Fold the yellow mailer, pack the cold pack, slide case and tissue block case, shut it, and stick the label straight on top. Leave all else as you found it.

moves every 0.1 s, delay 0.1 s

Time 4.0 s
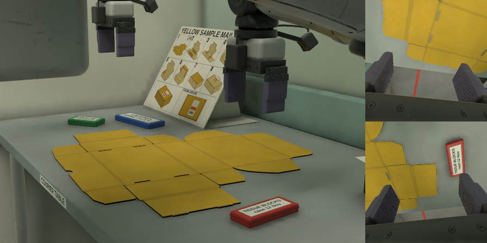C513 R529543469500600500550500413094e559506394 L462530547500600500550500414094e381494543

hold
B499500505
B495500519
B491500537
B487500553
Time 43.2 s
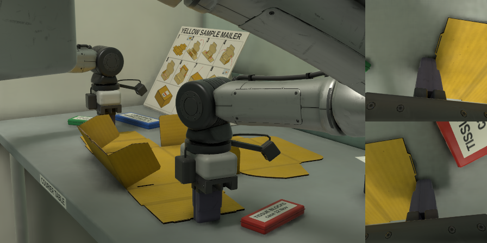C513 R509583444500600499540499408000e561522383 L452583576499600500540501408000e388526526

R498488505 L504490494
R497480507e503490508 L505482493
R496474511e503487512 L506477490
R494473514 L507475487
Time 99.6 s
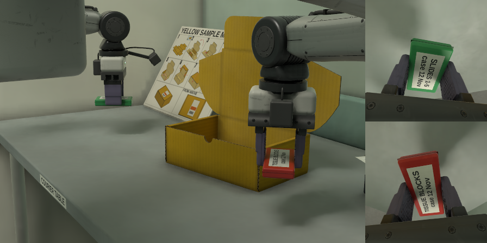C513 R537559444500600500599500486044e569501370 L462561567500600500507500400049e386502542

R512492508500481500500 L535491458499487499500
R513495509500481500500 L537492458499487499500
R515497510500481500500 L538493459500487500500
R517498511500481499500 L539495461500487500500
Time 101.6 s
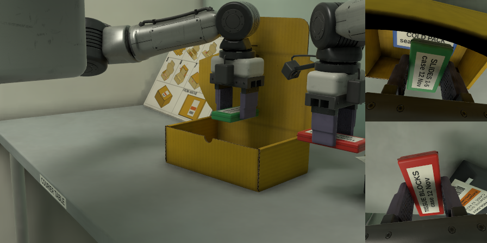C513 R560556459500600500571500570044e569494379 L526556507500600500570500428049e448524529

L499526500
L499535499
L499536499
R500500500 L500530500
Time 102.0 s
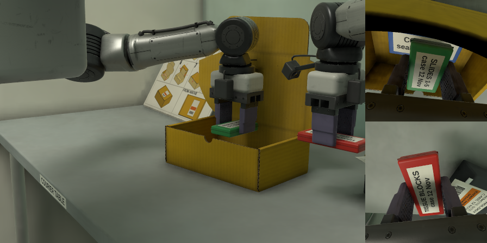C513 R560556459500600500571500570044e569494379 L526567507500600500570500428049e446529527

L500522500
L500516500
L500512500
L500506500
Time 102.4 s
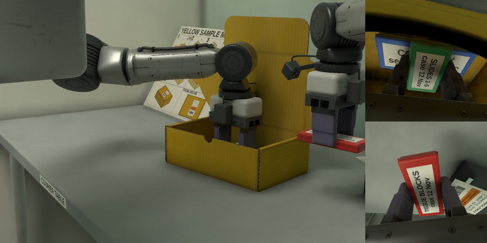C513 R560556459500600500571500570044e569494379 L525576507500600500570500428049e446532525

hold
hold
L500501500500500500517
hold
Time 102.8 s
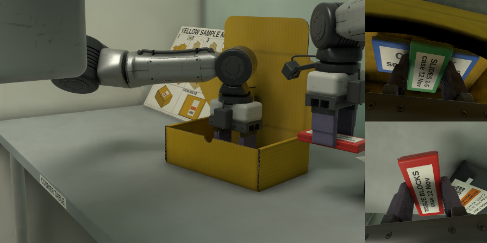C513 R560556459500600500571500570044e569494379 L526577507500600500570500428049e446533525

hold
hold
hold
hold
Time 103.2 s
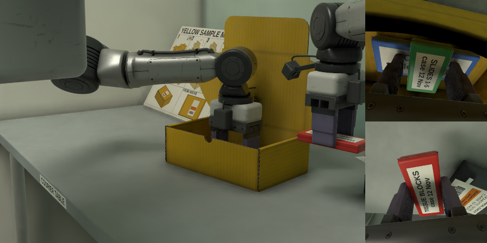C513 R560556459500600500571500570044e569494379 L526577507500600500570500428066e446533525

L500490500
L500474500e502488507
L500458501e503482511
L499448502
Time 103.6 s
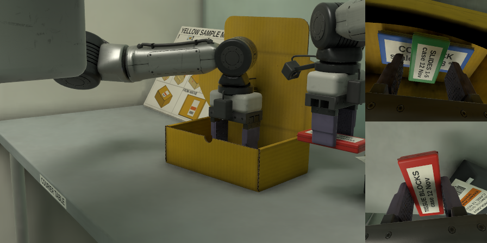C513 R560556459500600500571500570044e569494379 L525567507500600500570500428066e446528527

L493450506500503499500
L483460514500509498500
L472473522500514497500
L465482528500517496500
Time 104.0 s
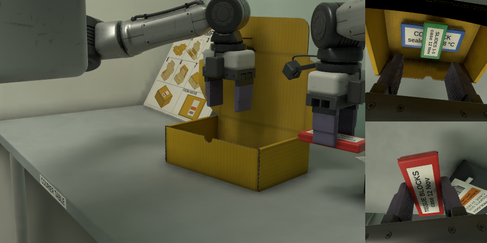C513 R560556459500600500572500570044e569494379 L519550513504600500561498421066e440521534

R494500508 L462488531499519495500
R485500521 L461490531499519495500
R476501534 L460490532500519495500
R470501541 L460488532500519495500
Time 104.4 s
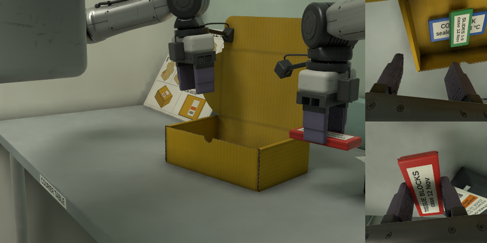C513 R555556467500600500571500570044e566495387 L502545526511599498536494407066e418515542

R468500544 L461489532500519495500
R468500544e478500545 L461489531500518495500
R467500544 L463490529500517496500
R467500545 L468490525500516496500
